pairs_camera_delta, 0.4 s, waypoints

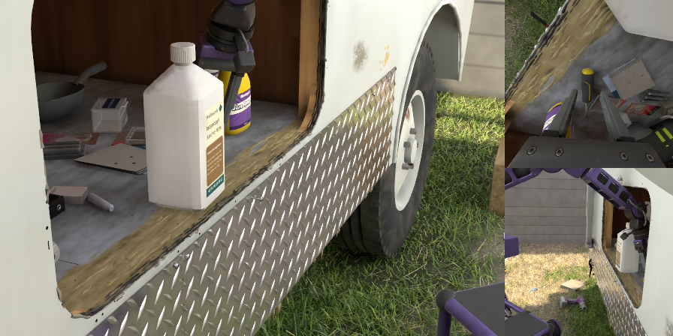R -72 -81 1266, -24 79 57, -95 -6 -32, 44. Camera 461, 0 -93 -37

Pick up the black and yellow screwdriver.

position x=-2 y=+15 z=+10 rotation rx=+1.0 ry=-1.5 rz=-1.4 grip=-3
